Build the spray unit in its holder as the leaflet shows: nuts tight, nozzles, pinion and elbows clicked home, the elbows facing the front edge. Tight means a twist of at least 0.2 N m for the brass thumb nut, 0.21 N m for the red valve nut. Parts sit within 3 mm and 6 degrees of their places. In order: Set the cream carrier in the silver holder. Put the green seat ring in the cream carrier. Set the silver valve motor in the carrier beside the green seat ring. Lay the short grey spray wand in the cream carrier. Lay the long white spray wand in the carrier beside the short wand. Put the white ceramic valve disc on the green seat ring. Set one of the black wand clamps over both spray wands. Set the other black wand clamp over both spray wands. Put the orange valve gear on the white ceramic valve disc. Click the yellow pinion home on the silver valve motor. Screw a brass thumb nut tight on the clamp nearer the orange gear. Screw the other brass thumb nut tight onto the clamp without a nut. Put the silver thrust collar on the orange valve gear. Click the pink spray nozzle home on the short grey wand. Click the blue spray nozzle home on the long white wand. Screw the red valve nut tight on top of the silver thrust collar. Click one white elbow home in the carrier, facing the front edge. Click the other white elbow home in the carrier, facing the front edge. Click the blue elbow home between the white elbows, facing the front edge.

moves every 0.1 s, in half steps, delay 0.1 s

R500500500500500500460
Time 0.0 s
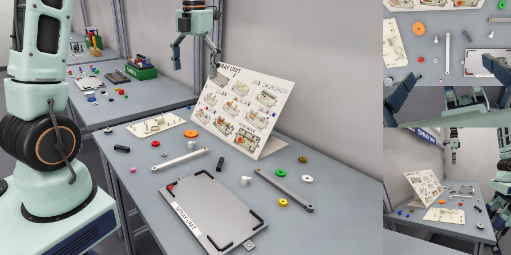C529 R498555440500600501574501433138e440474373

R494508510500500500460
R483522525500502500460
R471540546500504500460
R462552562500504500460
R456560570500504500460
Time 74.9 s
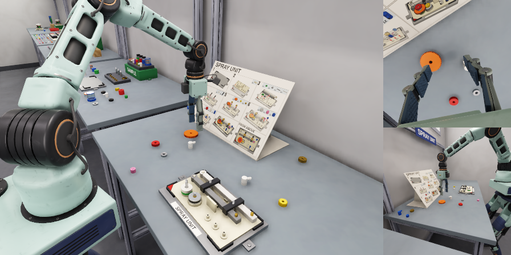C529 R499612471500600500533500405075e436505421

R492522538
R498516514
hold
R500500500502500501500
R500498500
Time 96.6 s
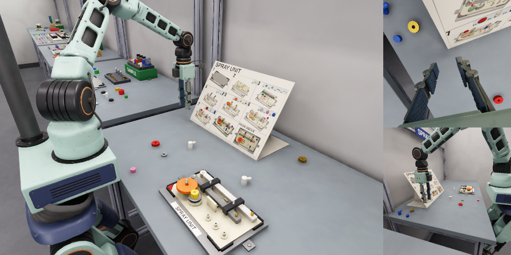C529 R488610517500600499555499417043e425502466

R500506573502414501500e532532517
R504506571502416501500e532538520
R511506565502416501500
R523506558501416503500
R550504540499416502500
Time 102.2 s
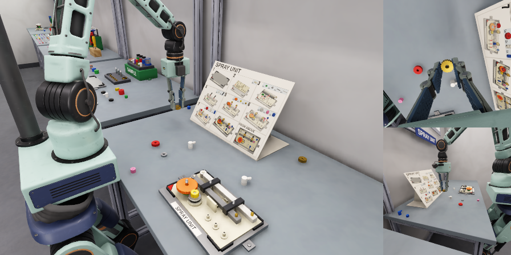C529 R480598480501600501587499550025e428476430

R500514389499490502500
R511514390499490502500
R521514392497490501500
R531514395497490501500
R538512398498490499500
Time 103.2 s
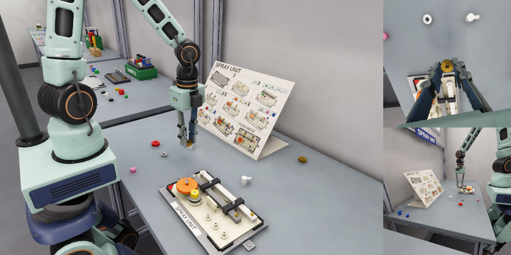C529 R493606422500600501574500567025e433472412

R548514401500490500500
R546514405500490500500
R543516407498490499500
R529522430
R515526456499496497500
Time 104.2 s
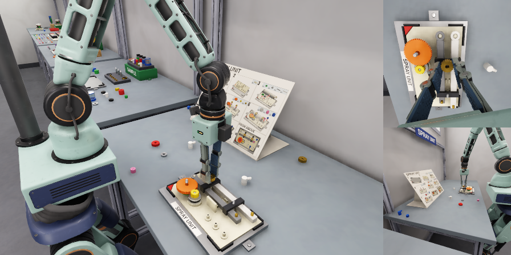C529 R508613389500600500567500574025e452478410

R502502501501500498500
R502506501
R500508500
R500510500
R500510500
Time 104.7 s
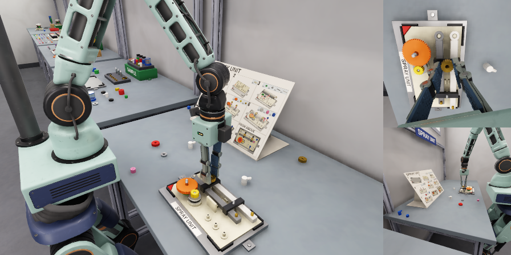C529 R508614389501600500567499574025e453478409

hold
R500502500
hold
hold
R500502500498546499500
R500502500498594499500
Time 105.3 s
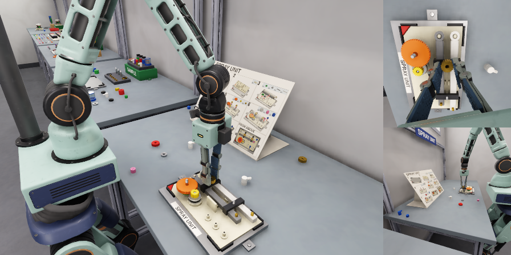C529 R508615389501600500570499572025e454479410

R500502500500612500500
R500502500500612500500
R502502501498614499500
R502502501498614499500
R502502501500614500500e510518549
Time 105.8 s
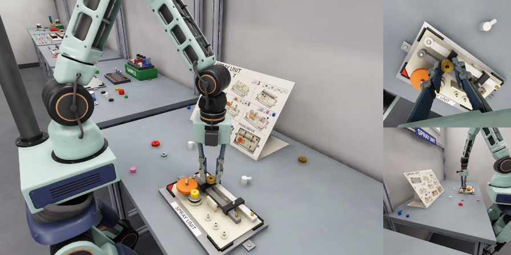C529 R508616389501600499599499487025e454481417

R502500501500612500500
R502500501498612499500
R502500501498612499500e510526549
R502500501498612499500
R502500501498612499500e511532552
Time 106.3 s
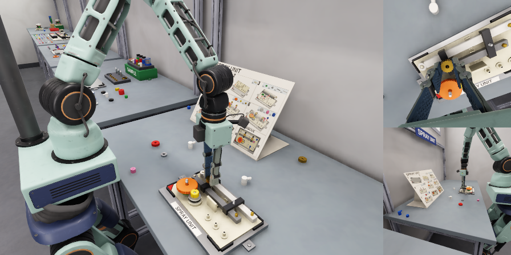C529 R508616389500600499528499404025e457486429

R502500501498612499500
R502500501498612499500e511538550
R502500501500612500500
R502498501499612502500e512542548
R502498501497610501500
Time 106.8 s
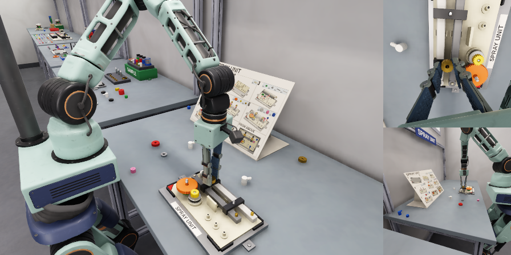C529 R508616389499600501430500428025e460495442

R502498501498612499500e510544543
R502498501500612500500
R502498501500612500500
R501498503500612500500e508544535
R503498504500612500500
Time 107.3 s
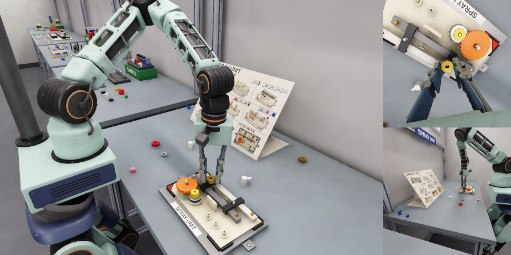C529 R508616388499600501403499525025e463506452

R503498504500612500500
R503498504500612500500e505540527
R503498504500614500500
R503498504500614500500
R503498504501612498500e504538520
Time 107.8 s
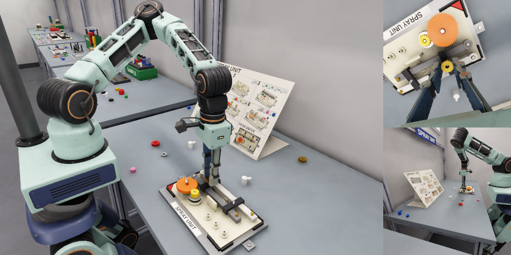C529 R508616389500600501474500597025e464517460

R505498504501612498500
R505498504500612500500e504534515
R505498504501604498500e505536513
R505498504501564498500
R505498503501522498500
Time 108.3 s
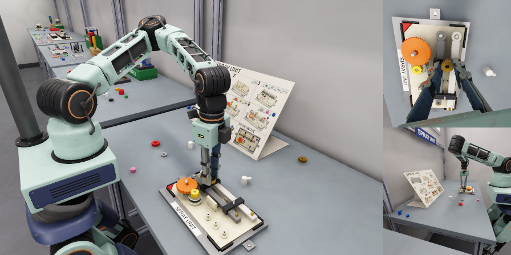C529 R507616389501600500566500575025e465528465

hold
hold
R502498501
R502500501501500498512
hold
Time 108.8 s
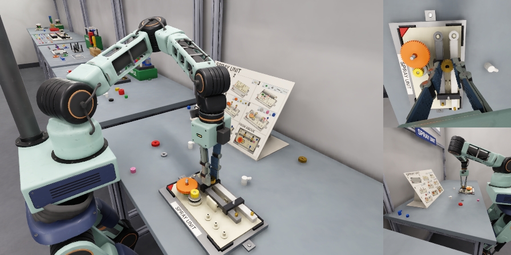C529 R507616389501600500570499572025e465529466

R502500501
hold
R496500500500490500500
R498500499500450500500
R498500499499406502500e498470486
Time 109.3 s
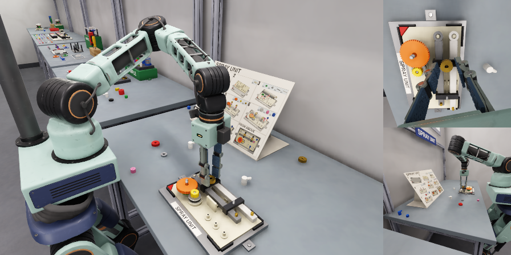C529 R508616389502600500568499574038e465528466

R500500500499384502500
R500500500500380500500e498464481
R500498500500380500500
R501500498500382500500e494462480
R500500500500380500500
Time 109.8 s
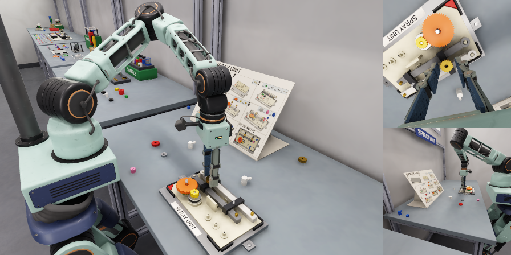C529 R508616389500600501463499593038e464518461

R500498500500380500500e492460476
R500498500500380500500
R500500500500382500500
R501500498500382500500e489456468
R501498498498380499500
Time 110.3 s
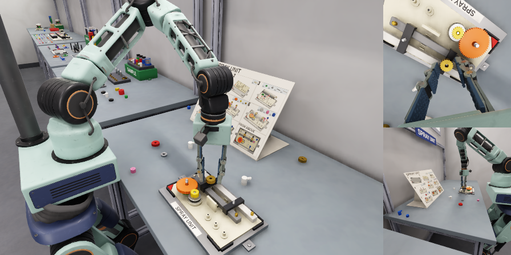C529 R508616389499600501400499508038e462506453

R500500500498380499500e488458465
R498500499500380500500
R500500500500382500500e490460455
R500498500500382500500
R500500500500380500500
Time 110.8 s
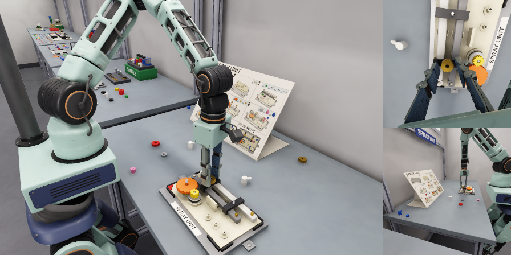C529 R508616389500600500450500413038e459495442

R500500500502382501500e491466449
R501500498500382500500
R500500500500380500500
R500498500500380500500e493476454
R500498500502390501463
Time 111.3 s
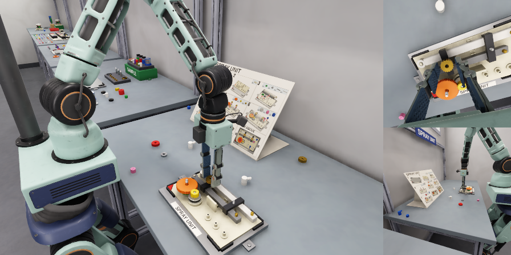C529 R508616389500600500557500418038e456485428

R500500500500432500500
R501500498500476500500
hold
hold
hold
